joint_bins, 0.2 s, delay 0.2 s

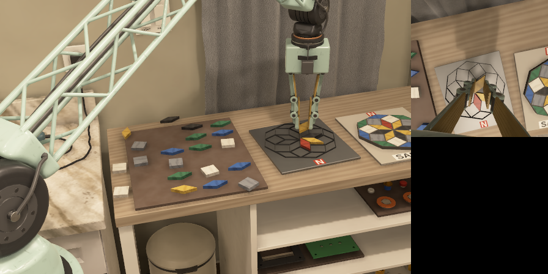R joints -18 60 67 1 54 -31, 967 309 58, -1 0 -100, 75 -66 -1, 25. Torso joints 151. Camera -43 -733 792, 47 74 -48, 83 -56 -6

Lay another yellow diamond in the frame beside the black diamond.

128 129 127 129 129 127 29 128
